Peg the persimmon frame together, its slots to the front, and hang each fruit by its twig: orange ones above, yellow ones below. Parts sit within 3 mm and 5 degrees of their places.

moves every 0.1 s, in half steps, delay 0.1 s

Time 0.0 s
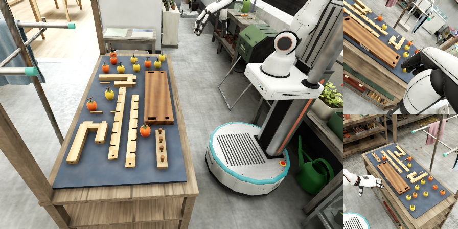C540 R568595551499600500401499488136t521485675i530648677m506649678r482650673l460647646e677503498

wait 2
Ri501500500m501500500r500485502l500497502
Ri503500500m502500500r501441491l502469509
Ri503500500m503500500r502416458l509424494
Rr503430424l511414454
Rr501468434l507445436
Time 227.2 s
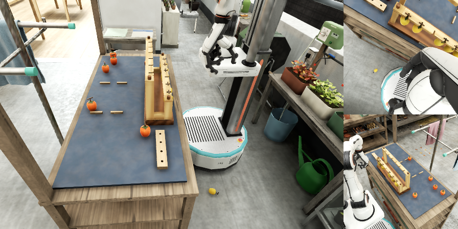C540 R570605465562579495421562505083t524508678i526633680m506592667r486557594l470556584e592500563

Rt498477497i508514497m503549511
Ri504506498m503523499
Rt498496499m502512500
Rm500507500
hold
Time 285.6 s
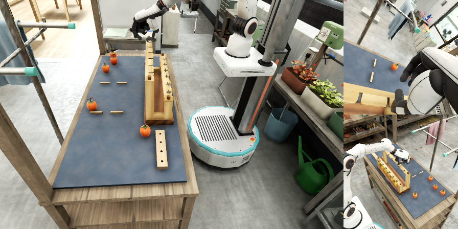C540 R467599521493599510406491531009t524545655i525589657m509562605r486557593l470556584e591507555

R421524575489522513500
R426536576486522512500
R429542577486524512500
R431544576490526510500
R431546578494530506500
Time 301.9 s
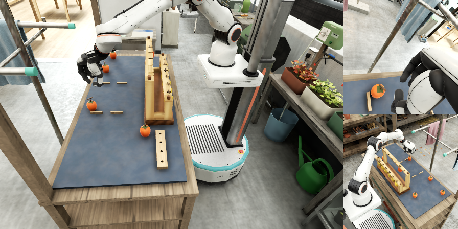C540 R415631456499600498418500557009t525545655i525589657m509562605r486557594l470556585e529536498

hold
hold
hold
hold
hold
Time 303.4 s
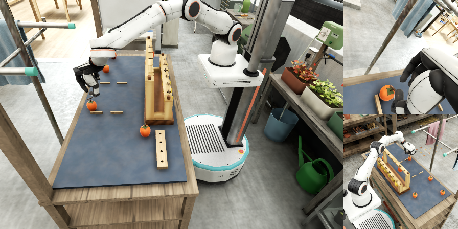C540 R411641452499600500424500565009t525545655i525589657m509562605r486557594l470556585e522551491

hold
hold
R504498502
hold
R504496502
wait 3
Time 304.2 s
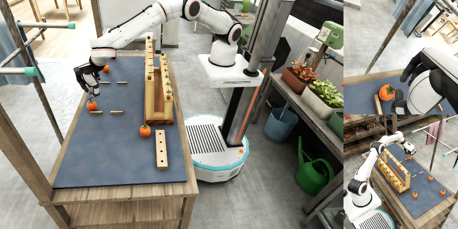C540 R411641452499600500424500565009t525545655i525589657m509562605r486557594l470556585e522550492

R498514501t500501500i500498499
R496530500t500503499i501496498m500500498r500501498l500500498
R497536502497500499500t500501500i500499499m500500501r500501500l501500500
R498526501t500502499i500497499m500500499r500500499l500500499
R501512502t500504499i500496499m500500496r500500496l501500496
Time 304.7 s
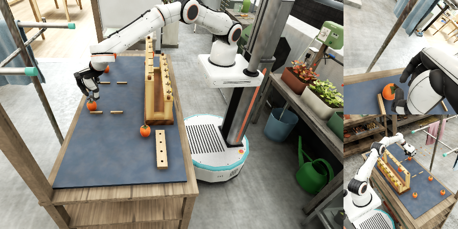C540 R410648451500600499424501565006t525546654i525587656m509561605r486557593l470556584e521554491

Rt500505498i501495498l501500496
Rt500499501i500501501m500500503r500500502l500500502
Rm500500503r500500503l500500503
Rt500500502i500500502m500501504r500500504l500500503
Rt500504501i500496501
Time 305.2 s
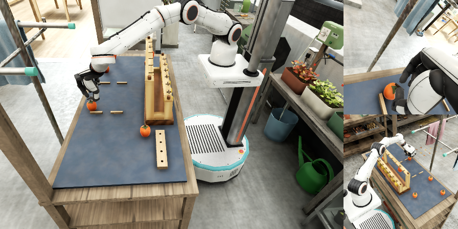C540 R410649451500600499424501565004t525548655i525586657m509561604r486557593l470556584e521554491

Rt500506500i500495500
Rt500505500i501495500
Rt500504500i501494500
hold
Rt500503500i500495500
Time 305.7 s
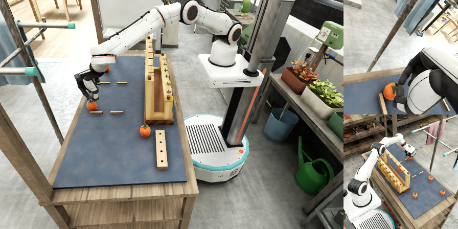C540 R410649451500600499424501565000t525555655i527578657m509562605r486557594l470556584e521554491

Rt500504500
Rt500500499i500499499
Rt500502498i500497498m500500499r500500499l500500499
Rt501503497i501496497m500500496r500500496l500501497
Rm500499495l501500496
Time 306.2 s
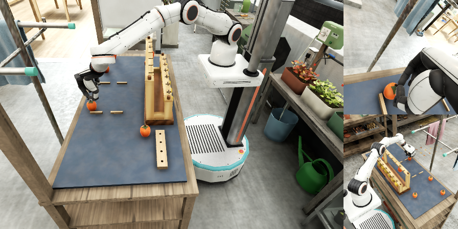C540 R410649451500600499424501565000t524555655i526576657m509562604r486557592l469556583e521554491

Rt501505498i501495498m500500495r500500496l501501496
Rm500500495r500500496l501501497
Rt501506497i501494497m500500496r500500496l501501497
R502490503m500500496r500501496l500501497
R502482503m500500496r500501496l500501497
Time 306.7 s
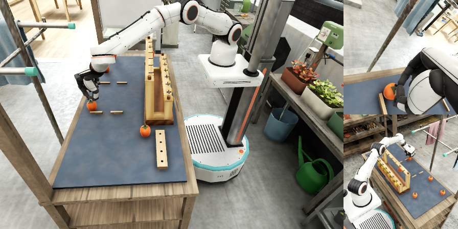C540 R410648451500600499424501565000t525555655i527575657m509562596r486557586l470557577e521554491

R501472502
R503470501m500500496r499501496l500501497
R501470502
R501472502m500501497r499501497l500501497
R502482503
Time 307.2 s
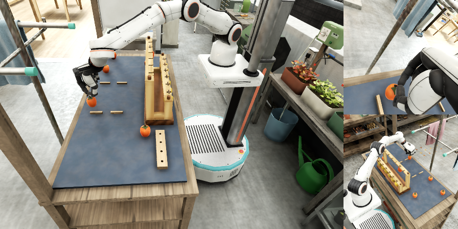C540 R410641451499600499424501565000t525555655i527575657m510562591r486558581l469559573e522551492

Rm500502498r500502499
hold
hold
R508476502500498500500
R516452505500494500500
R524426505498492501500
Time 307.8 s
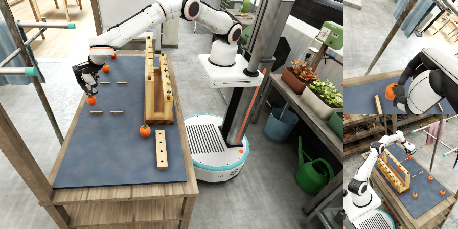C540 R411638451500600499423501564000t525555655i527575657m510564589r486560580l469559572e524547493

R531412506498490501500
R533400506500488500500
R536396507500486500500
R536396507499486498500
R534396508497488499500
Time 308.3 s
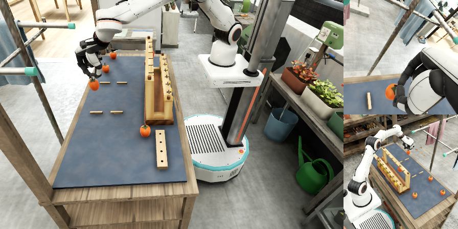C540 R419613453498600498416500554000t525555655i527575657m510564589r486560580l469559572e535528500

R533398506497488499500
R536398507499486498500
R546404508499486498500
R559410510500486500500
R576432512498486501500
